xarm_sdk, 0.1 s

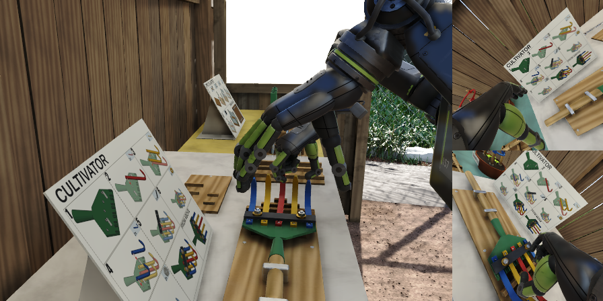R 396 -63 122, 0 1 -100, 87 49 0, 29, tips 16 17 107, 16 78 108, 6 43 74, -10 40 65, -21 39 59. L 403 329 273, 0 0 -100, -100 0 0, 96, tips 15 12 123, 21 -106 124, 4 -106 125, -13 -107 122, -28 -104 102. Base. Camera 406 814 451, 16 -95 -28, -99 -16 -1
right.set_servo_cartesian([396.2, -63.4, 122.2, 179.8, -0.3, 119.5])
right.set_gripper_position(257)
right.move_thumb(15.6, 16.5, 107.3)
right.move_index(15.9, 77.7, 107.7)
right.move_middle(6.4, 43.3, 73.9)
right.move_ring(-9.6, 39.7, 65.3)
right.move_little(-21.4, 39.4, 58.8)
left.set_servo_cartesian([402.8, 328.6, 272.6, 179.8, 0.0, -90.0])
left.set_gripper_position(850)
left.move_thumb(15.1, 12.0, 123.1)
left.move_index(21.1, -105.7, 124.2)
left.move_middle(4.0, -106.2, 125.3)
left.move_ring(-12.5, -106.9, 121.5)
left.move_little(-28.1, -104.4, 102.2)
base.move(0.0, 0.0, 0.0)

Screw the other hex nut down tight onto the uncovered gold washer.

right.set_servo_cartesian([403.4, -75.5, 129.1, 180.1, -0.2, 112.0])
right.set_gripper_position(258)
right.move_thumb(15.7, 16.5, 107.3)
right.move_index(16.2, 78.0, 108.1)
right.move_middle(6.4, 43.4, 73.5)
right.move_ring(-9.6, 39.8, 65.5)
right.move_little(-21.4, 38.8, 59.1)
left.set_servo_cartesian([402.8, 328.9, 272.1, 179.9, 0.1, -89.9])
